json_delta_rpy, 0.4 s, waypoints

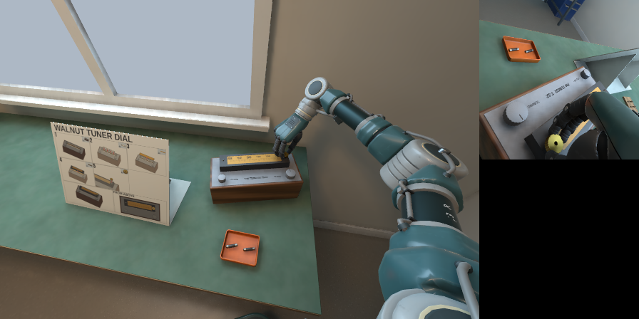R 549 -303 955, 0 0 -100, -26 97 0, 16, tips 15 32 124, 24 63 125, 7 63 125, -11 42 56, -22 42 51. Base. Camera 130 -25 1431, 66 -17 -73, -26 -97 0

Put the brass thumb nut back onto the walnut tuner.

{"arm": {"position": {"x": -2.5, "y": -0.6, "z": -1.8}, "rotation": {"roll": -0.1, "pitch": -0.3, "yaw": -45.5}, "grip": 0.01, "thumb": {"thumb_x": 3.0, "thumb_y": 25.1, "thumb_z": -10.1}, "index": {"index_x": -2.7, "index_y": -13.6, "index_z": -4.2}, "middle": {"middle_x": -0.6, "middle_y": -11.9, "middle_z": -5.0}, "ring": {"ring_x": -0.2, "ring_y": 0.2, "ring_z": -0.3}, "little": {"little_x": 0.7, "little_y": -0.9, "little_z": 0.8}}}
